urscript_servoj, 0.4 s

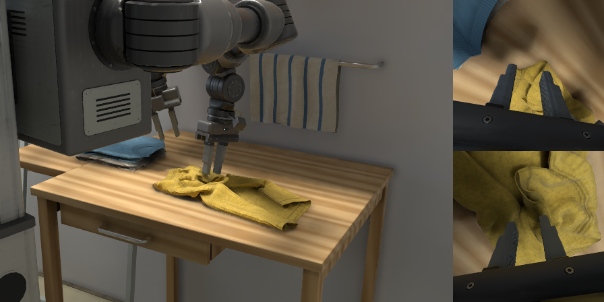R joints 90 -6 -117 68 -66 21 82, 511 -4 48, -20 2 -98, -98 10 20, 29. L joints 101 29 -125 104 -45 -3 21, 547 176 97, 17 -22 -96, 58 -76 27, 31. Torso joints 711. Base. Camera -528 -834 524, 76 57 -31, 61 -79 3
servoj([1.5714, -0.1003, -2.0483, 1.1941, -1.1521, 0.3670, 1.4271]) # right
rq_move(188) # right
servoj([1.7705, 0.5049, -2.1729, 1.8223, -0.7801, -0.0467, 0.3587]) # left
rq_move(182) # left
set_torso([0.711])
set_base([0.000, 0.000, 0.0000])

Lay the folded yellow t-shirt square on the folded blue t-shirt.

servoj([1.5849, -0.1350, -2.0905, 1.1276, -1.1319, 0.3501, 1.3420]) # right
set_base([0.000, 0.000, -0.0002])
